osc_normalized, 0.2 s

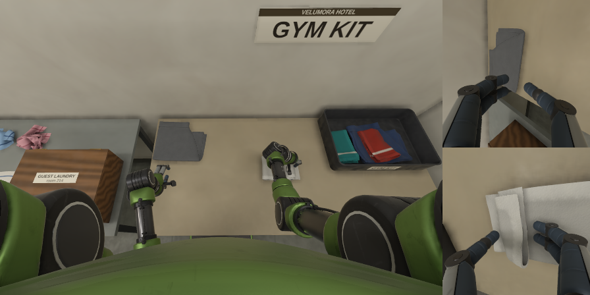R 457 -373 45, 0 -29 -96, 0 96 -29, 56, tips 0 -37 146, 12 36 147, -12 36 147. L 371 258 186, 67 -7 -74, -74 0 -67, 25, tips 0 21 145, 12 -20 147, -12 -20 146. Base. Head 0 64. Camera 94 0 1028, 44 0 -90, 0 -100 0

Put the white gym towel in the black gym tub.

[-0.001, -0.058, 0.001, -0.035, -0.005, 0.000, 0.11, 0.000, 0.000, 0.000, 0.000, 0.000, 0.000, 0.000, 0.000, 0.000, 0.000, 0.000, 0.000, 0.000, 0.000, 0.000, 0.62, 0.000, 0.000, 0.000, 0.000, 0.000, 0.000, 0.000, 0.000, 0.000, 0.000, 0.000, 0.000, 0.000, 0.000]
